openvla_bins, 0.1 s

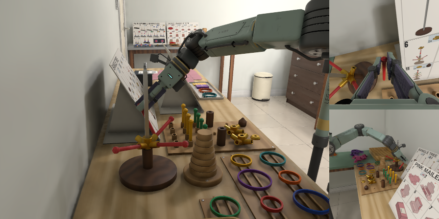R -66 -13 805, -69 71 11, 4 -12 99, 14. Base. Camera 399, 0 -94 -34

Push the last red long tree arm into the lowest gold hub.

120 130 122 123 136 118 1 128 128 128
